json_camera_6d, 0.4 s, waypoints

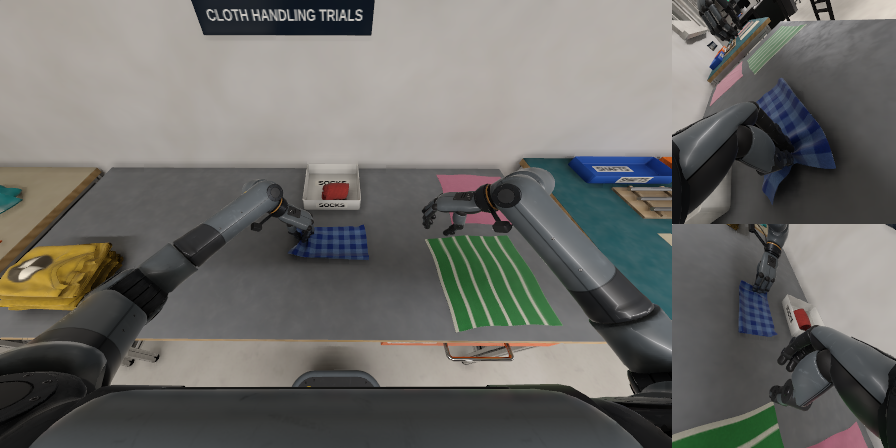R 286 9 627, 1 62 79, -80 -47 37, 34, tips 17 22 123, 26 72 125, 6 72 125, -15 72 121. L -113 48 763, -1 61 79, -100 -3 1, 0, tips 15 -37 124, 24 -50 125, 6 -49 125, -13 -48 121. Base. Head 0 52. Camera 1461, 0 -61 -79
{"right": {"position": [0.286, 0.009, 0.627], "rotation": [-0.597, 0.633, -0.494, -0.802, -0.465, 0.374], "gripper": 0.034, "thumb": [0.017, 0.022, 0.123], "index": [0.026, 0.072, 0.125], "middle": [0.006, 0.072, 0.125], "ring": [-0.015, 0.072, 0.121]}, "left": {"position": [-0.113, 0.048, 0.763], "rotation": [-0.029, 0.793, -0.608, -1.000, -0.028, 0.011], "gripper": 0.000, "thumb": [0.015, -0.037, 0.124], "index": [0.024, -0.050, 0.125], "middle": [0.006, -0.049, 0.125], "ring": [-0.013, -0.048, 0.121]}, "base": [0.000, 0.000, 0.000], "head": [-0.002, 0.908]}

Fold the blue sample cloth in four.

{"right": {"position": [0.285, 0.009, 0.627], "rotation": [-0.600, 0.631, -0.491, -0.800, -0.466, 0.378], "gripper": 0.033, "thumb": [0.017, 0.022, 0.123], "index": [0.026, 0.072, 0.124], "middle": [0.006, 0.072, 0.125], "ring": [-0.015, 0.072, 0.121]}, "left": {"position": [-0.115, 0.027, 0.735], "rotation": [-0.026, 0.792, -0.611, -1.000, -0.020, 0.016], "gripper": 0.000, "thumb": [0.022, -0.076, 0.104], "index": [0.022, -0.029, 0.114], "middle": [0.006, -0.037, 0.118], "ring": [-0.012, -0.048, 0.120]}, "base": [0.000, 0.000, 0.000], "head": [0.000, 0.908]}
